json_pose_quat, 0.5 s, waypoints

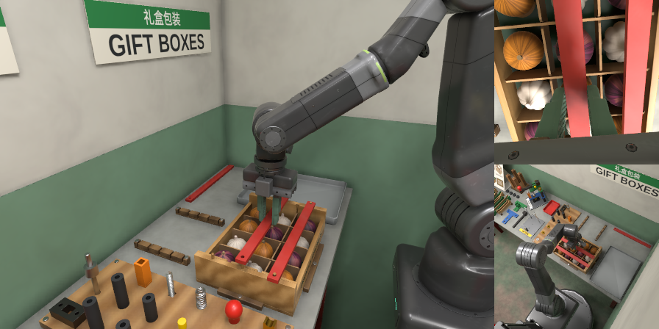R 470 76 109, 0 0 -100, -100 4 0, 21. Base. Camera 291 637 499, 35 -85 -40, -92 -38 0
{"arm": {"position": [0.470, 0.076, 0.109], "rotation": [0.002, 0.693, -0.721, 0.000], "gripper": 0.021}, "base": [0.000, 0.000, 0.000]}

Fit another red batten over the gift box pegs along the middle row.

{"arm": {"position": [0.470, 0.075, 0.101], "rotation": [0.001, 0.693, -0.721, 0.000], "gripper": 0.000}}
